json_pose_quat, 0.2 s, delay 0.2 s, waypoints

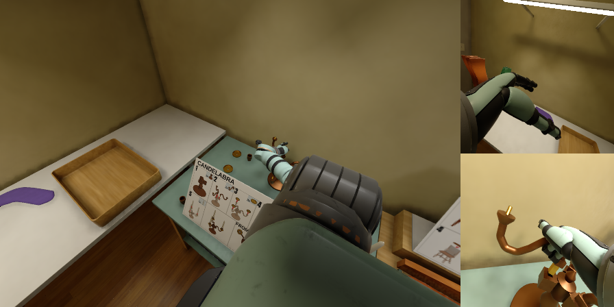R 216 -763 147, 15 -49 -86, -64 -71 30, 0, tips 45 84 65, 19 39 47, 4 38 45. L 468 220 702, 68 -58 -44, -69 -71 -13, 81, tips 13 10 103, 18 -89 104, 3 -89 105. Base. Head -54 45. Camera 40 -67 817, 41 -57 -71, -81 -59 0
{"right": {"position": [0.216, -0.763, 0.147], "rotation": [0.218, 0.911, -0.313, 0.155], "gripper": 0.000, "thumb": [0.045, 0.084, 0.065], "index": [0.019, 0.039, 0.047], "middle": [0.004, 0.038, 0.045]}, "left": {"position": [0.468, 0.220, 0.702], "rotation": [0.145, 0.772, -0.353, 0.509], "gripper": 0.081, "thumb": [0.013, 0.010, 0.103], "index": [0.018, -0.089, 0.104], "middle": [0.003, -0.089, 0.105]}, "base": [0.000, 0.000, 0.000], "head": [-0.942, 0.785]}

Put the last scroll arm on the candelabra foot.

{"right": {"position": [0.216, -0.763, 0.143], "rotation": [0.216, 0.912, -0.312, 0.157], "index": [0.019, 0.041, 0.046], "middle": [0.004, 0.041, 0.044]}, "left": {"rotation": [0.145, 0.772, -0.352, 0.509]}}
